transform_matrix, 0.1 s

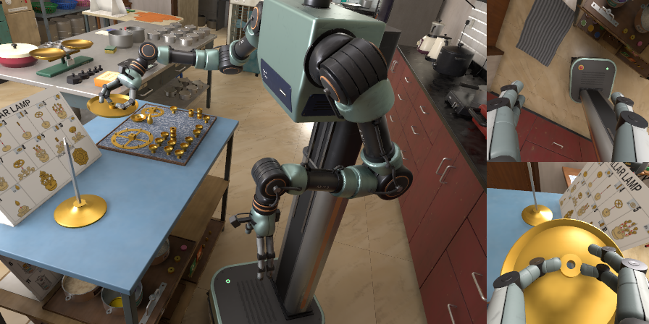R 568 -399 1004, 57 48 -67, 76 -60 23, 31, tips 0 -17 130, 12 38 146, -12 23 131. L 203 236 876, 0 0 -100, -1 -100 0, 126, tips 0 75 145, 12 -74 147, -12 -74 147. Base. Camera 456 764 1526, -28 -79 -55, -96 27 10
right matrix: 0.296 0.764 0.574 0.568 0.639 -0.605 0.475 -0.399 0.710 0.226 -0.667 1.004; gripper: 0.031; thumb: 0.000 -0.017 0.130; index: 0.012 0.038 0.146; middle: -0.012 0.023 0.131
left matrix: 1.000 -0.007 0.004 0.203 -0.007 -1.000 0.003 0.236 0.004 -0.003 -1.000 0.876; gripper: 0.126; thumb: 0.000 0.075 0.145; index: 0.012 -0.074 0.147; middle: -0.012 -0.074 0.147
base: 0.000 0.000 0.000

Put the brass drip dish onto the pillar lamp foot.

right matrix: 0.269 0.783 0.561 0.599 0.651 -0.577 0.493 -0.346 0.709 0.233 -0.665 1.026; gripper: 0.016; thumb: 0.000 -0.005 0.121; index: 0.012 0.038 0.147; middle: -0.012 0.006 0.124
left matrix: 1.000 -0.007 0.004 0.203 -0.007 -1.000 0.002 0.236 0.004 -0.002 -1.000 0.876
